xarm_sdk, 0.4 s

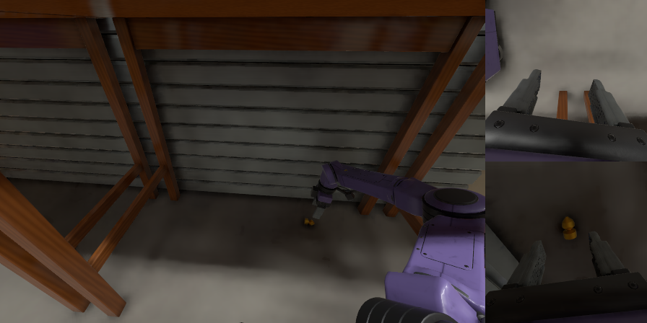R 450 -583 103, 5 5 -100, -71 70 0, 63. L 321 360 319, 0 0 -100, 71 71 0, 70. Base. Head -29 36. Camera 127 -42 745, 71 -39 -58, -48 -88 0
right.set_servo_cartesian([449.5, -582.8, 103.1, 179.9, 3.8, -134.4])
right.set_gripper_position(573)
left.set_servo_cartesian([321.1, 360.1, 318.7, -179.8, 0.1, 134.9])
left.set_gripper_position(633)
base.move(0.0, 0.0, 0.0)
head.move(-28.6, 35.6)

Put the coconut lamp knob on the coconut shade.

right.set_servo_cartesian([455.8, -571.7, 72.1, 179.8, 20.7, -134.9])
right.set_gripper_position(510)
